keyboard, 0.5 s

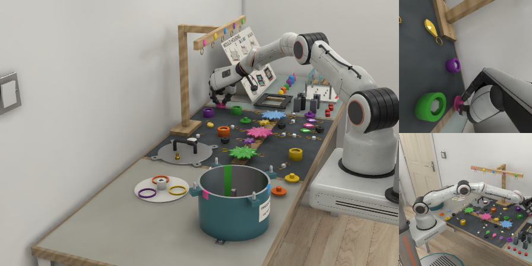R 75 757 2253, -5 83 56, -100 -4 -4, 1, tips 21 50 176, 23 82 178, 9 62 99, -14 57 89, -30 56 80. Base. Camera 790, -1 37 93, 100 3 0

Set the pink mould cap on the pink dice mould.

> d1 r30 s1 x1 ring -1 0 -1
